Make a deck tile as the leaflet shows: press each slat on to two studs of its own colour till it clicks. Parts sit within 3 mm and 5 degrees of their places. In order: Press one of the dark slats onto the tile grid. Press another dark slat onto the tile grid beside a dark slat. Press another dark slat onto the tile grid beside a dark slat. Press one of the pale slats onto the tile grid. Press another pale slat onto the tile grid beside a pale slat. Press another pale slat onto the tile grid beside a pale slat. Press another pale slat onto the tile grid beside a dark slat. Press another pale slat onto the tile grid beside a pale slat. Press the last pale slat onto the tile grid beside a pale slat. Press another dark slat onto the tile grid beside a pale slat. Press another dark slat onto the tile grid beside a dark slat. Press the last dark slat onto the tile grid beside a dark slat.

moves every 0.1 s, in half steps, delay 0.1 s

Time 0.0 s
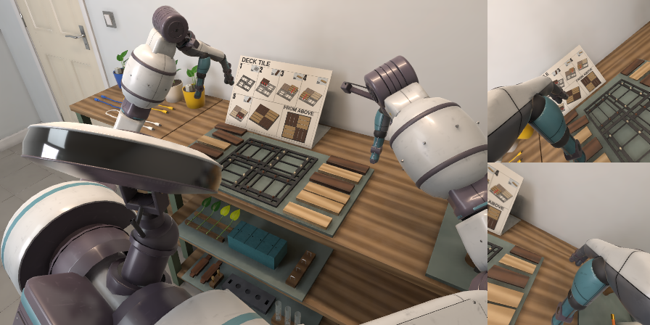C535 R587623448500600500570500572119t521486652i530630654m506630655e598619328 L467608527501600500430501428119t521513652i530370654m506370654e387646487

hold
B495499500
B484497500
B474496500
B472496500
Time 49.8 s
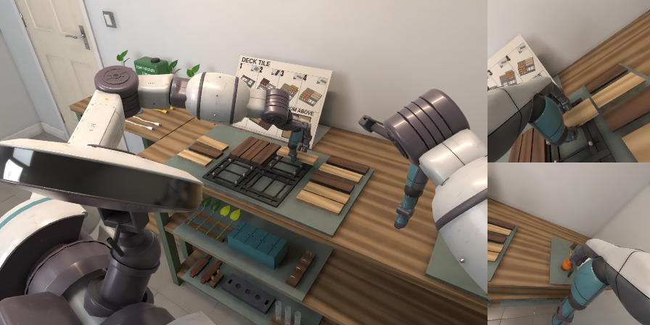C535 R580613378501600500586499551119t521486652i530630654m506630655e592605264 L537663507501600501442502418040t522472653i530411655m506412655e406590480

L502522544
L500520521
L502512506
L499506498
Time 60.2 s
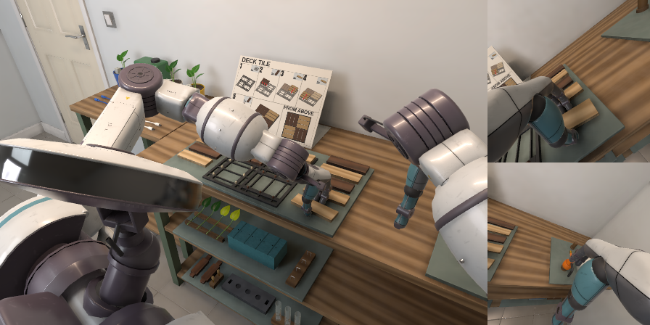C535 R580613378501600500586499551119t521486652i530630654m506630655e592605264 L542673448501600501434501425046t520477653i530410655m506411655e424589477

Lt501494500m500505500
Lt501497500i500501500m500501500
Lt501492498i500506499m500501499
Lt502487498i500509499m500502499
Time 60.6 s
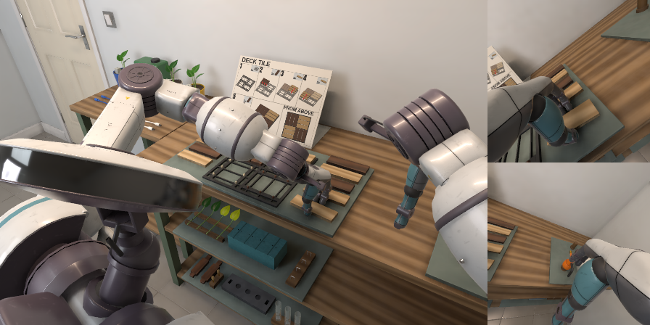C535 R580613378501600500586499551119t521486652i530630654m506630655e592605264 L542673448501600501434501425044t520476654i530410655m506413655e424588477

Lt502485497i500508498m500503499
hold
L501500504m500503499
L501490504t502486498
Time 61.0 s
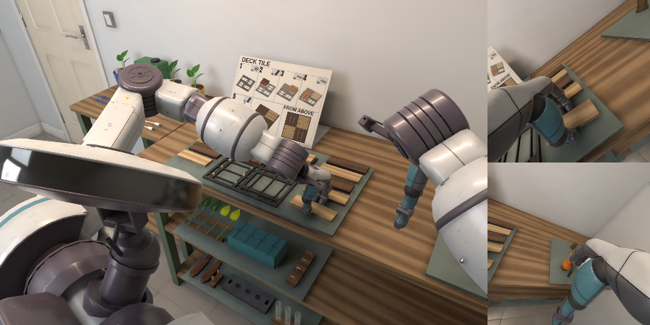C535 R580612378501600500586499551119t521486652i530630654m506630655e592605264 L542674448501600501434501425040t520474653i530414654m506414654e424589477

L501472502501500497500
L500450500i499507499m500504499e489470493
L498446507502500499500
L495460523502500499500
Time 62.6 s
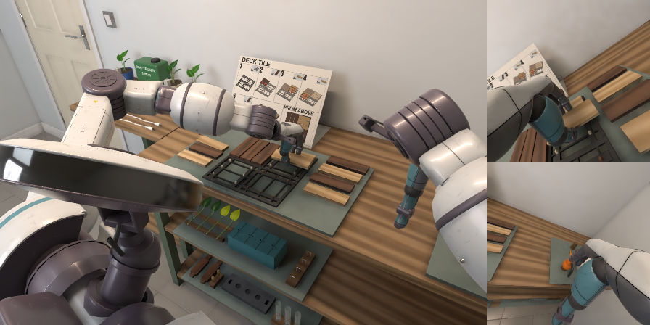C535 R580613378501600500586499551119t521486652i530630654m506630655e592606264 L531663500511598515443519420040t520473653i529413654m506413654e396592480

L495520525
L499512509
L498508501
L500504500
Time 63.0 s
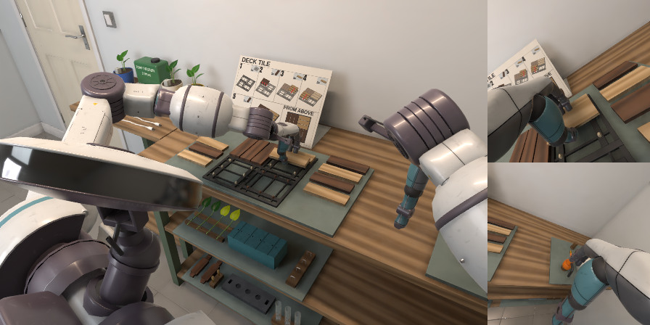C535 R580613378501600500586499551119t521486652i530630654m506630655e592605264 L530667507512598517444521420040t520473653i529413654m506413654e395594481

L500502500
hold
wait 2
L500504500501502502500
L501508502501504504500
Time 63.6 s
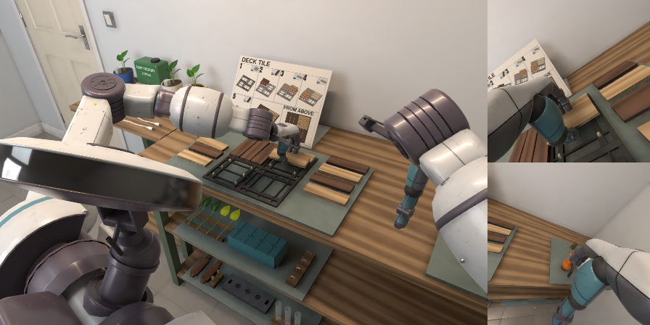C535 R580613378501600500586499551119t521486652i530630654m506630655e592605264 L530667507512598517444521420040t520473653i529413654m506413654e395594481

L501510502
L500508500
L500506500t499488498
L500506500
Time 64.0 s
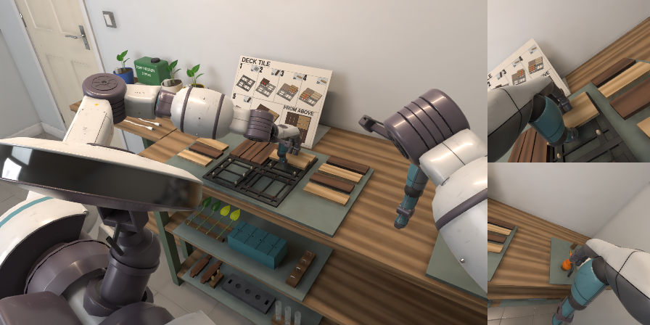C535 R580613378501600500586499551119t521486652i530630654m506630655e592605264 L530669507511598518442521421040t520473653i529413654m506413654e395595481

L500504500
L500504500
hold
hold
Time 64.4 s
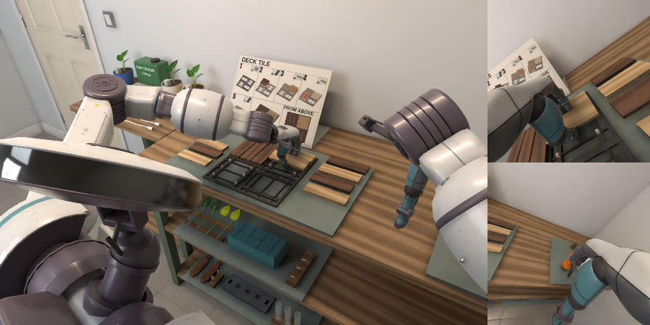C535 R580613378501600500586499551119t521486652i530630654m506630655e592605264 L530670507511598518442521421040t519473653i529413654m506413654e395596481

Lt501494499i500504499m500503499
Lt501500500i500501500m500501500
Lt500501500i500499500m500499500
hold
Lt499500500i500498500m500498500
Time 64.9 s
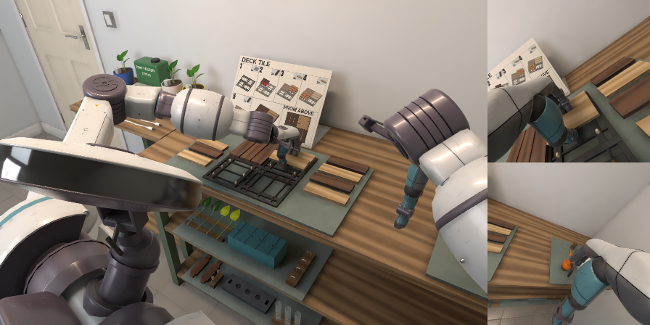C535 R580613378501600500586499551119t521486652i530630654m506630655e592605264 L530670507511598518442521421042t519475653i529413654m505413654e395596481

Li500498500m500498500
Lt500504500i500494500m500494500
Lt500503500i500494500m500494500
Li500494500m500496500
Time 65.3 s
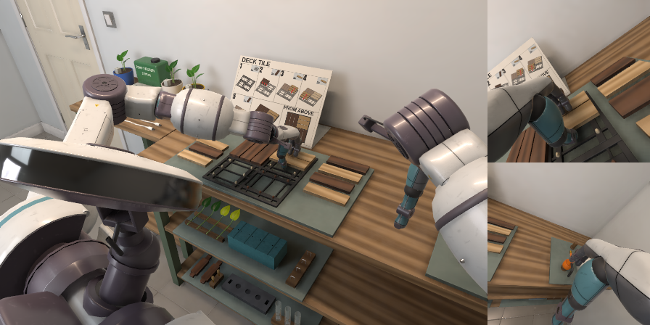C535 R580613378501600500586499551119t521486652i530630654m506630655e592605264 L530670507511598518442521421048t519477653i529409654m505409654e395596481

L500500500
Li500501500
hold
L499494498498498501500m500501500
L496486493490496503500
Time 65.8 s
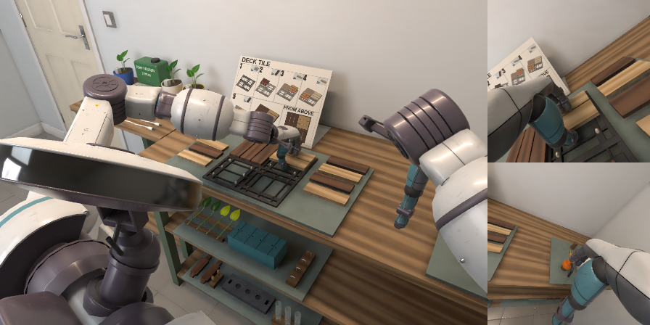C535 R580613378501600500586499551119t521486652i530630654m506630655e592605264 L530670507511598518442521421051t519478653i529407654m505406654e395596481

L491482484487496506500t501500500m500500501
L484484476486498509500t502499500e494480496
L482494472488500508500e492484496
L484504478492500507500e493492498
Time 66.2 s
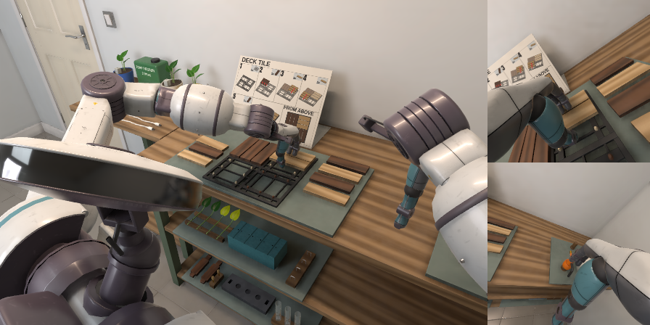C535 R580613378501600500586499551119t521486652i530630654m506630655e592605264 L528668505508599512443514419051t519478653i529407654m505407655e395593481

L489512487495500504500t501499500m500500499e496498499
L496516493
L499514496
hold
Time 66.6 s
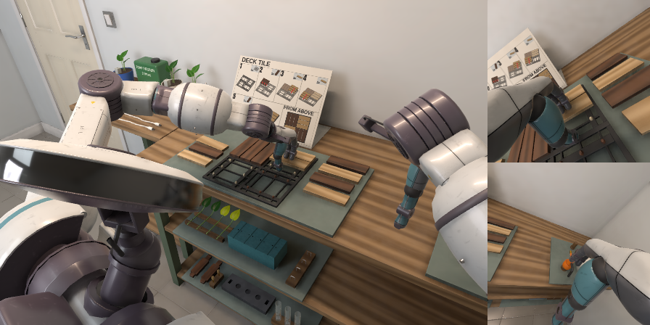C535 R580613378501600500586499551119t521486652i530630654m506630655e592606264 L525669501505600507443508418050t521477653i529407654m505407654e394592480

hold
Li501500501
Lm501501501
L500504500
L500498500
L502488499
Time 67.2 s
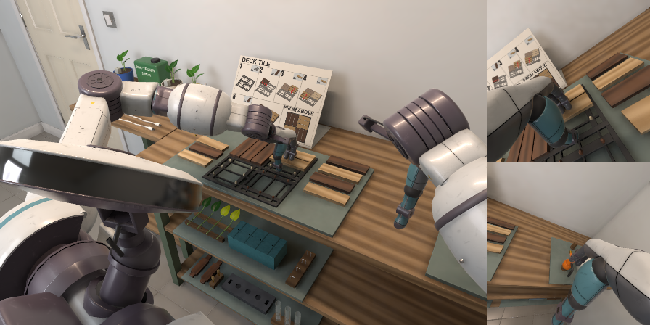C535 R580613378501600500586499551119t521486652i530630654m506630655e592606264 L525669501505600507443509418050t521477653i530407655m506406655e394593480

L505474496
L512468486498500501500
L522476470
L539488452499500503500e543478497
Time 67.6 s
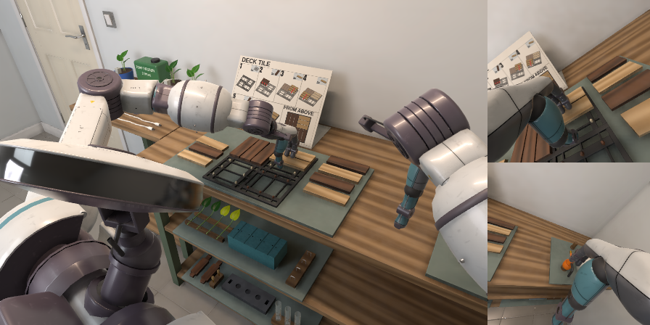C535 R580613378501600500586499551119t521486652i530630654m506630655e592606264 L526665499504600506443507418050t521477653i530407655m506407655e394591480

L556496431497500503500e568478495
L566498420497500503500e582480492
L569502414497500503500e585488491
L569502414497500503500e586484487
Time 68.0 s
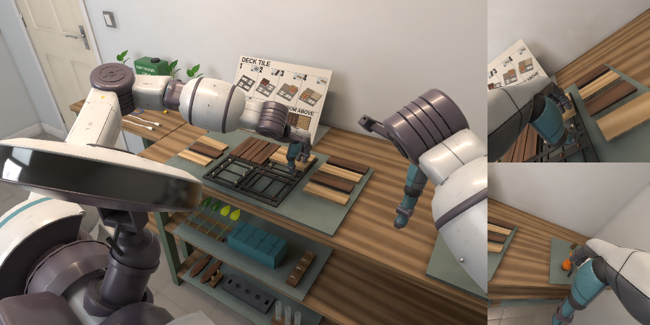C535 R580613378501600500586499551119t521486652i530630654m506630655e592606264 L534663489503600504443505418050t521477653i530407655m506407655e406587479

L567506415495500504500e589488484
L561510423e581496484
L549516438e563502488
L531518458498500501500e545502490
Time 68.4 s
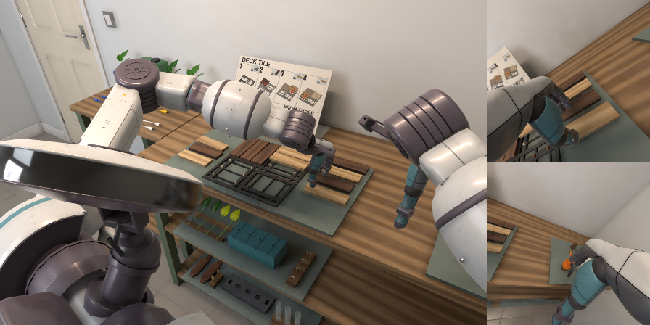C535 R580613378501600500586499551119t521486652i530630654m506630655e592605264 L548664471501600502443502418050t521477653i530407655m506407655e425585476

L517512480
L506508492
hold
L500502500
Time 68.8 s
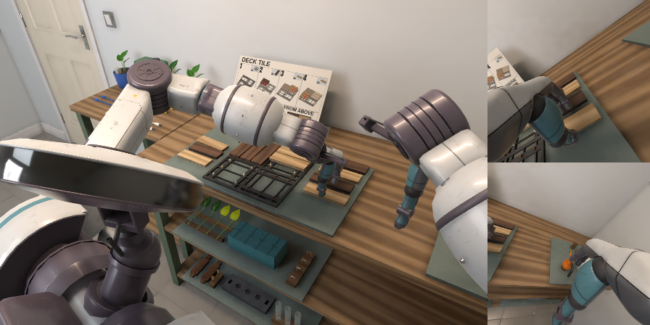C535 R580613378501600500586499551119t521486652i530630654m506630655e592606264 L554667463500600501443501418050t521477653i530407655m506407655e431586475

hold
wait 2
L500510500
L500520500500502500500
L497524497
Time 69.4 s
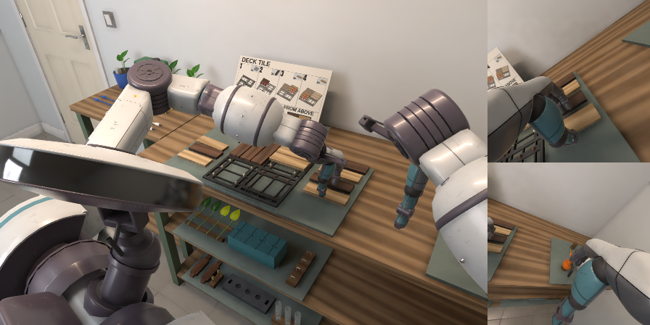C535 R580613378501600500586499551119t521486652i530630654m506630655e592605264 L555668463500600501443501418050t521477653i530407655m506407655e431586475

L496520495
L493512492
L492504488
L492500488i500500499m499500499
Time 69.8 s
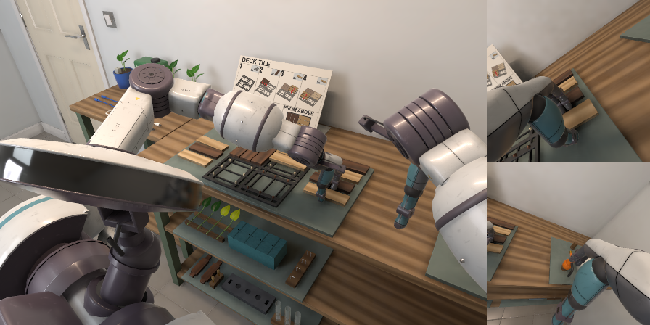C535 R580613378501600500586499551119t521486652i530630654m506630655e592606264 L554672462500600501442501419050t521477653i530407655m506407655e431588475

L495500491
L497504497
L500508500502500499500
L501510502e506500498
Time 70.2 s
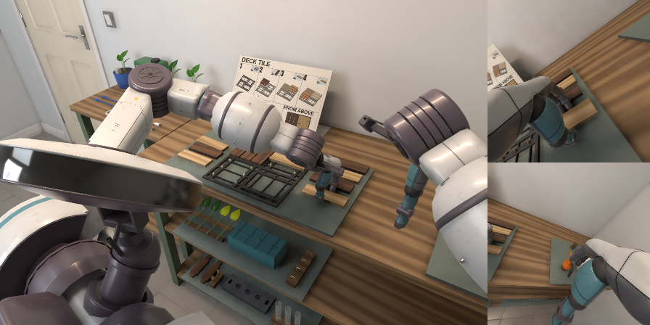C535 R580613378501600500586499551119t521486652i530630654m506630655e592605264 L553672460501600501442501419050t521477653i530407654m506407654e431589476

L503510501e504498499
L501508502
hold
hold
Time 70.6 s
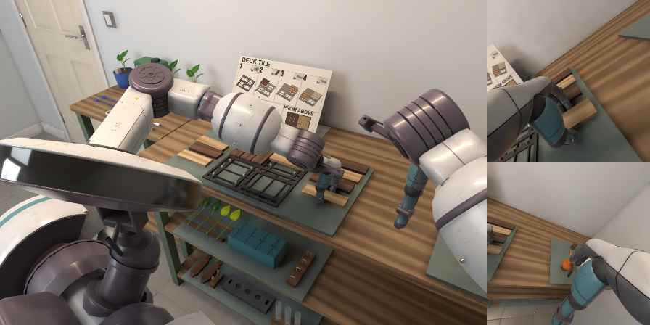C535 R580612378501600500586499551119t521486652i530630654m506630655e592605264 L553673461501600501442502419051t520478653i530406654m505407654e431588475

Lt501500500
Lt501498500i500501500m500501500
Lt501494500i500504500m500505500
Lt501491500i500508500m500508500
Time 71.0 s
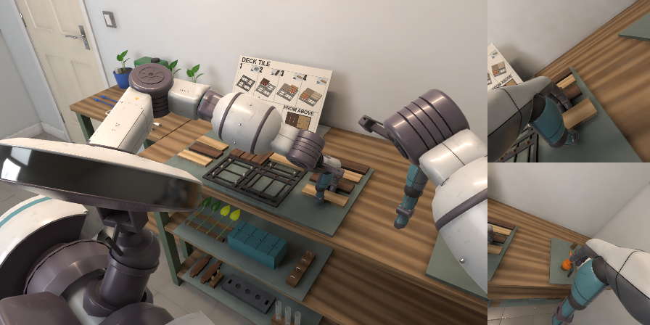C535 R580613378501600500586499551119t521486652i530630654m506630655e592605264 L553673461501600501442501419050t521478653i530407654m505407654e431588475

Lt501495500i500509500m500505500
Lt501494500i500504500m500505500
Lt501497499i500499500m501500500
Lt501492499i499501500m500501500
Lt501488498i499504499m500502499
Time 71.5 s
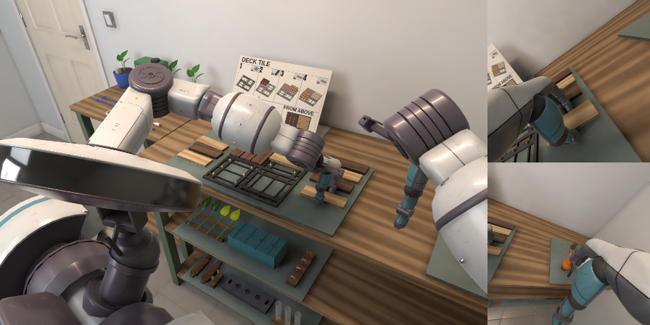C535 R580612378501600500586499551119t521486652i530630654m506630655e592605264 L553673460501600501442501419042t521476654i530413655m505414654e431588475

L501506502t502485498i500507499m500503499
L501496504
L501484504i500506499m500504499
L501462502t501487498i500507498
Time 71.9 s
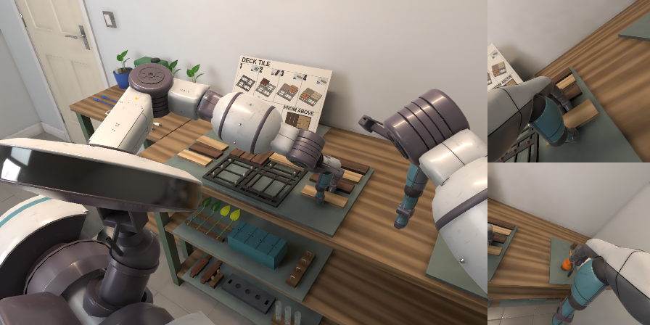C535 R580613378501600500586499551119t521486652i530630654m506630655e592605264 L553673461500600501442501419040t521474653i530413655m506414654e431588475

L499446503501500497500e486474496
L490450509503500497500i500508498e479476499
L480470523504500499500e468486504
L464486545505500496500e449496510
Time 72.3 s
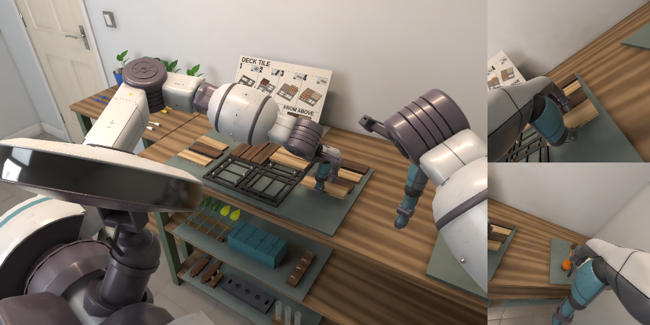C535 R580613378501600500586499551119t521486652i530630654m506630655e592605264 L552665462502600502442503419040t521474653i530414654m506414654e428584475

L447496563507500496500e429504515
L436500574508500493500e413512518
L431500579510500492500e408514515
L429500580510500492500e405516512
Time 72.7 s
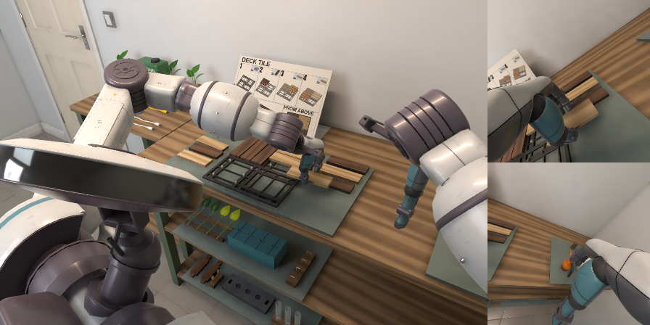C535 R580613378500600500586499551119t521486652i530630654m506630655e592606264 L542663474505600507442509419040t521474653i530414654m506414654e415585478

L431504579510498492500e408520509
L437508573508498493500e416524506
L445510564507500496500e430526504
L460518545506500498500e454522502
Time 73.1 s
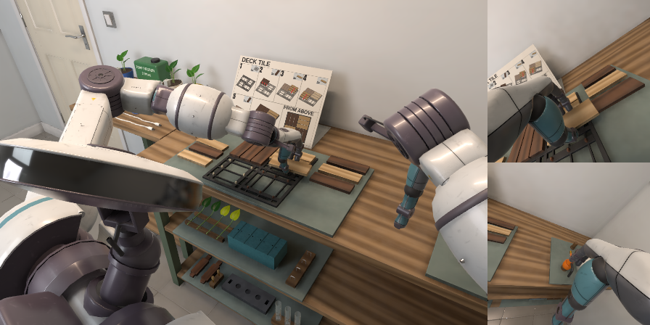C535 R580613378501600500586499551119t521486652i530630654m506630655e592605264 L527663492511598515444518420040t521474653i530414654m506414654e396589480

L477520526504500499500e475516502
L491516511e490510501
L499508503e496506501
L500504500502500499500e498502501
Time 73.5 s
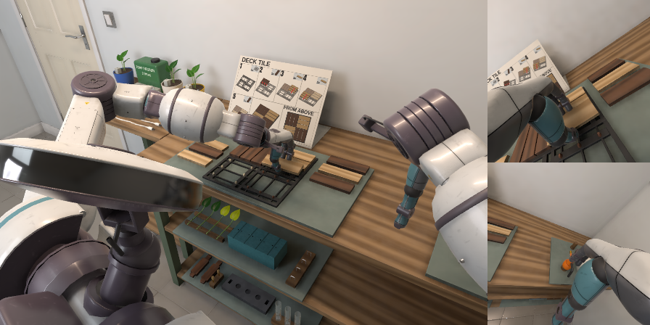C535 R580613378501600500586499551119t521486652i530630654m506630655e592605264 L523667497512598517443521420040t521474653i530414654m506414654e389593480

hold
hold
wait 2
L501504502501502502500
L501508502501504504500t500487498
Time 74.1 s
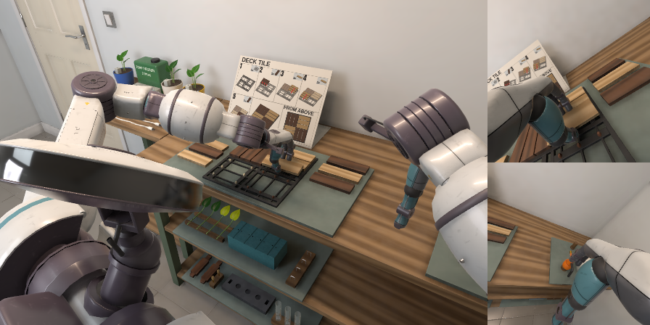C535 R580613378501600500586499551119t521486652i530630654m506630655e592606264 L523667497512598518444521420040t521474653i530414654m506414654e389593480

L501510502
L501508502
L501506502
L500506500
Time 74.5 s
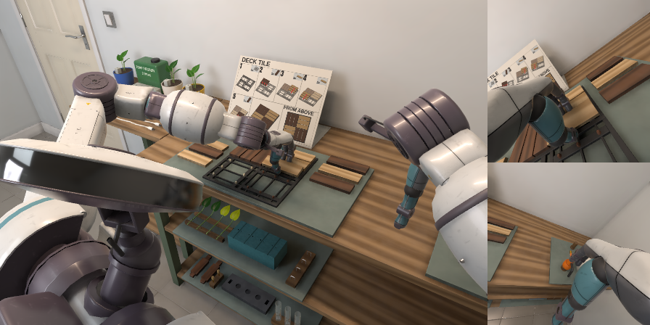C535 R580613378501600500586499551119t521486652i530630654m506630655e592606264 L523669497511598518442521422040t520474653i530414654m506414654e389593480

L500506500
hold
L500502500
L500502500500502500500
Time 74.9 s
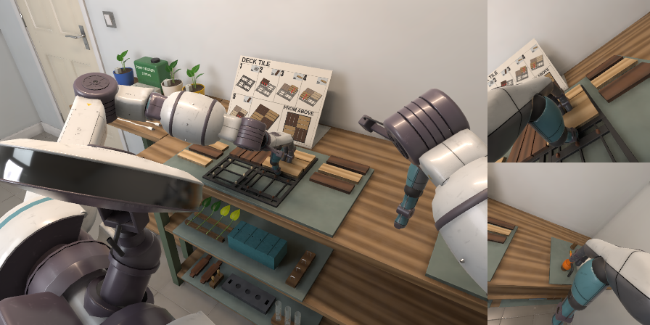C535 R580613378501600500586499551119t521486652i530630654m506630655e592606264 L523670498511598518442521421040t520474653i530414654m506414654e390594480

hold
hold
Lt500491498i500505499m501504499
Lt500497500i500502500m500501500
Lt500501500i500499500m500499500
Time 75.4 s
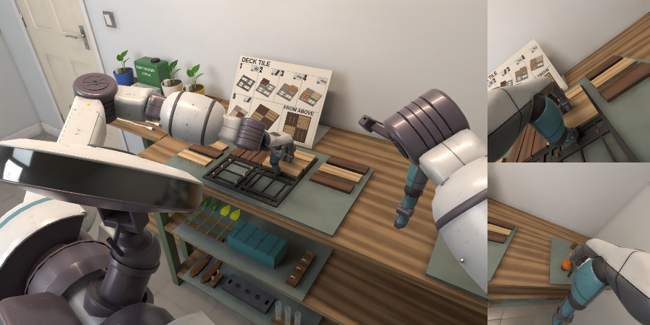C535 R580613378501600500586499551119t521486652i530630654m506630655e592606264 L523670498511598518441521422040t520474653i530414654m506414654e389594480

hold
L500500500i500499500m500499500
Lt500501500i500499500m500499500
Lt500503500i500496500m500496500
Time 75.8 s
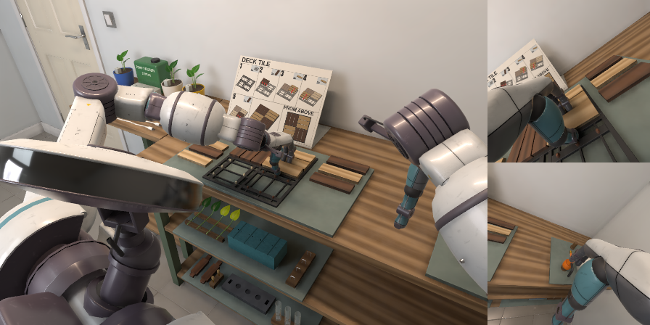C535 R580613378501600500586499551119t521486652i530630654m506630655e592606264 L523670498511598518441521422043t520476654i530412654m506413654e389594480

Lt500504500i500495500m500495500
hold
Lt500503500i500499500
hold
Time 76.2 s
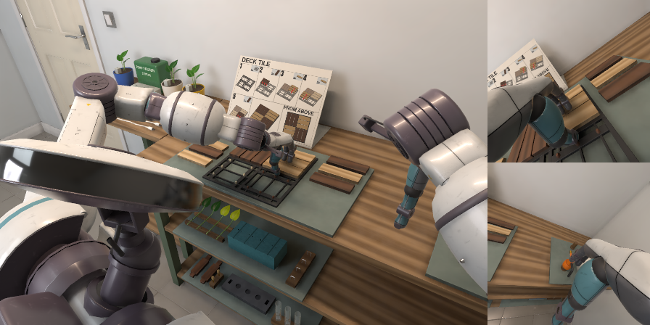C535 R580613378501600500586499551119t521486652i530630654m506630655e592606264 L523670498511598518441521422049t520478653i530408654m506409654e389594480

hold
L499500498t500503500
L496492495494496502500
L492486488487494504500
L484484478485496507500
L481488473488498508500t500504500
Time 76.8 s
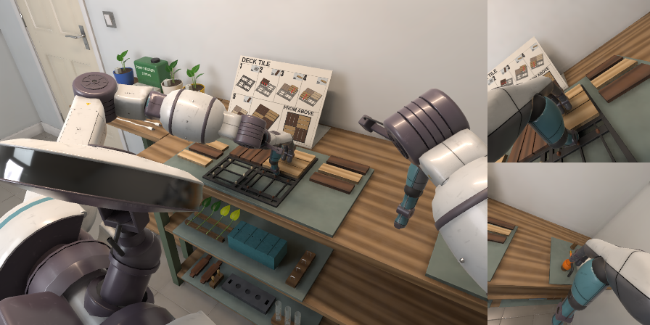C535 R580613378501600500586499551119t521486652i530630654m506630655e592606264 L522669496509599514443517420050t520478653i530408654m506408654e389593480

L484496476489500506500t501500500m500499500e492508501
L487506481491500505500t501497500i500499500e489520504
L491516490
L496518495
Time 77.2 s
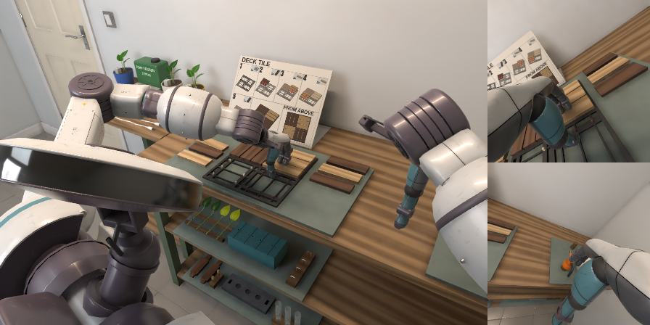C535 R580612378501600500586499551119t521486652i530630654m506630655e592605264 L519668491505600506443508419053t521480653i530408654m506407654e387594480

L500510500
hold
Lt500499500
Li500499501
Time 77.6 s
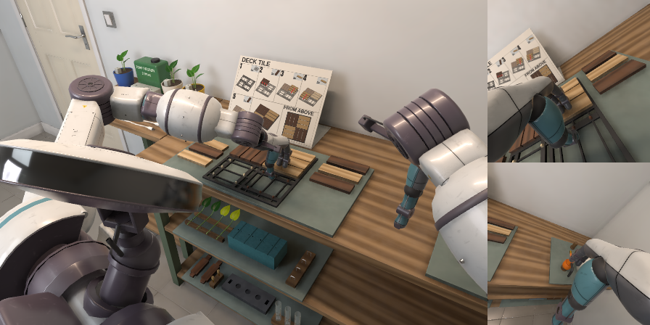C535 R580613378501600500586499551119t521486652i530630654m506630655e592606264 L518669490505600506443508418051t521478653i530407654m506407654e387596480

L500506500
L500500500
L501492502
L505478503
L513466502
